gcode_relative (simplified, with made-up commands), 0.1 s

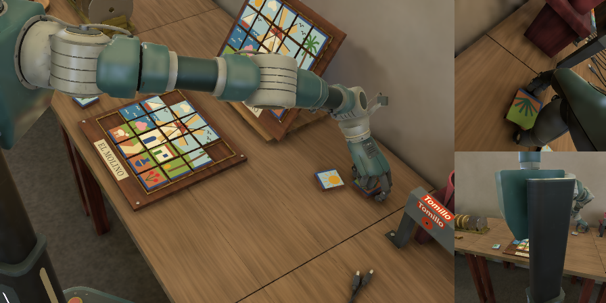R 399 -686 835, 2 1 -100, -60 -80 -2, 71, tips 15 4 124, 24 90 126, 6 90 125, -10 40 66, -21 39 60. Base. Camera -566 -640 1848, 67 23 -71, 33 -95 1

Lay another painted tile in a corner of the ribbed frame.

G91 G1 X0.0 Y0.0 Z0.0 A0.0 B0.0 C0.0 S71.1
